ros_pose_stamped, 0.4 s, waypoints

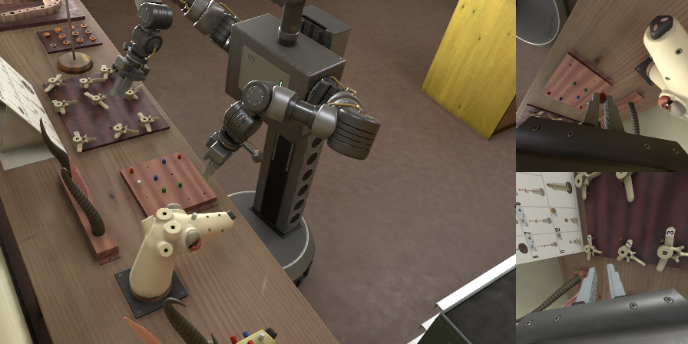R 479 -314 176, 50 -9 -86, -86 -1 -50, 20. L 502 183 222, 23 -26 -94, 93 34 14, 10. Base. Camera 1165 901 1162, -56 -46 -68, -72 68 13
right_pose: {position: {x: 0.4790, y: -0.3139, z: 0.1756}, orientation: {x: -0.678, y: 0.686, z: -0.218, w: 0.151}}
right_gripper: {position: 0.0196}
left_pose: {position: {x: 0.5022, y: 0.1835, z: 0.2218}, orientation: {x: 0.571, y: 0.801, z: -0.039, w: 0.174}}
left_gripper: {position: 0.0103}
base: {forward: 0.0000, left: 0.0000, turn_left: 0.000}

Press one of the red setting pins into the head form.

right_pose: {position: {x: 0.4791, y: -0.3141, z: 0.1755}, orientation: {x: -0.678, y: 0.686, z: -0.218, w: 0.151}}
left_pose: {position: {x: 0.5522, y: 0.2632, z: 0.2570}, orientation: {x: 0.535, y: 0.817, z: -0.022, w: 0.213}}
left_gripper: {position: 0.0003}
